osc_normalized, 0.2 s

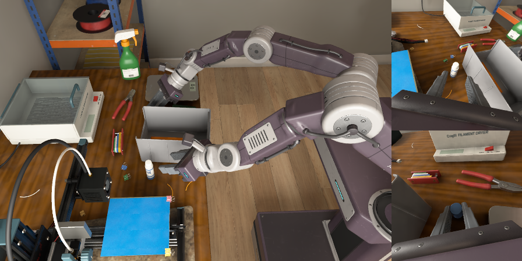R 686 -357 30, 66 25 -71, 35 -94 0, 26. L 600 -35 136, 61 -43 -66, -57 -82 0, 44. Camera 548 478 849, -3 -66 -75, -100 4 1

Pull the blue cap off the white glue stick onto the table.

[0.001, 0.004, -0.044, 0.000, 0.000, 0.000, 0.74, 0.000, 0.000, 0.000, 0.000, 0.000, 0.000, 0.19]
